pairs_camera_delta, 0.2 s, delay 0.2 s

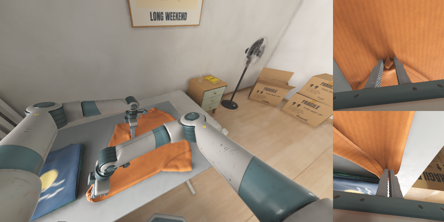R -331 377 509, -49 78 40, 40 60 -69, 5. L -243 164 795, -15 80 58, 40 59 -70, 33. Base. Camera 661, 0 -76 -65

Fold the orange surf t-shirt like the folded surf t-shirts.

R: position x=+0 y=+0 z=+0 grip=-2 | L: position x=-1 y=-1 z=+0 rotation rx=+0.2 ry=+0.1 rz=-0.1 grip=-10 | base forward=+0 left=+0 turn_left=+0.0
